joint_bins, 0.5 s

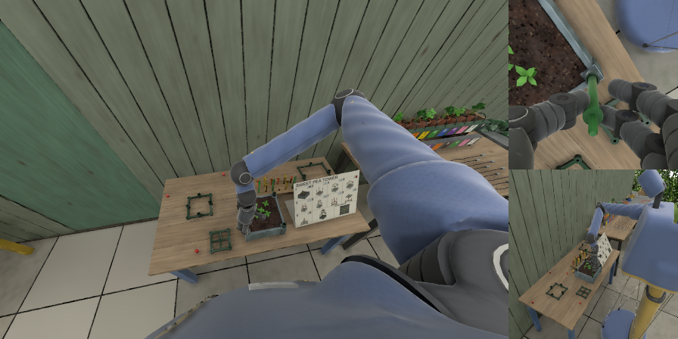R joints 81 27 -117 126 -68 -24 47, 472 -70 220, -1 1 -100, -76 66 1, 10, tips 0 -15 176, 15 24 178, -15 12 178. Torso joints 901. Base. Camera 133 -23 1033, 63 -15 -76, -23 -97 0

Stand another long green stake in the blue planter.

128 128 128 128 128 128 128 51 128 118 130 128 128 128 128 140 129 128 128 128 128
